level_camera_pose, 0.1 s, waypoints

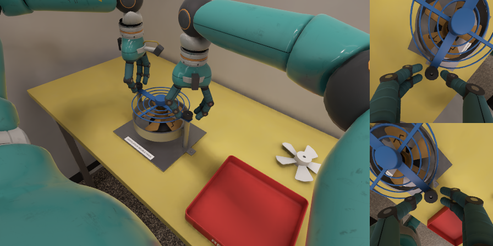R 32 344 412, 0 100 0, 99 0 14, 35, tips 0 -27 145, 12 25 146, -12 25 146. L -123 344 541, 1 100 1, -26 1 -97, 35, tips 0 26 145, 12 -25 147, -12 -25 146. Base. Camera 488, 4 68 73, 100 -7 0
R508586353500600500599500514035t500500500i500500500m500500500 L469586385501600501474501403035t500500500i500500500m500500500 B500500500

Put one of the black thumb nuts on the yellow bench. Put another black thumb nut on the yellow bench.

R508586353500600500599500515034t500502500i500498500m500498500 L470586385501600501475501403033t500498500i500503500m500502500
